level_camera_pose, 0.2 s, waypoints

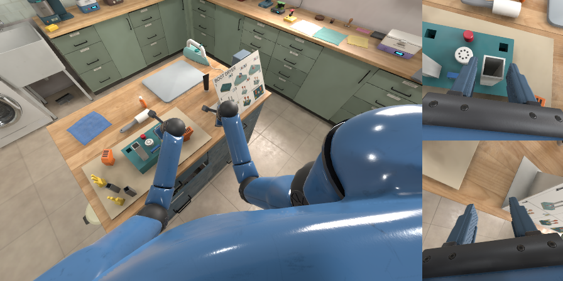R 38 668 546, -13 87 48, 11 -47 88, 52. L -251 641 463, -53 70 48, 67 0 74, 47. Base. Camera 1710, 0 85 53, 100 0 0
R510667386487587548511453588052 L437660366447570548567500574047 B500500500

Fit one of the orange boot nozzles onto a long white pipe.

R505664386490588546485453587056 L435652366
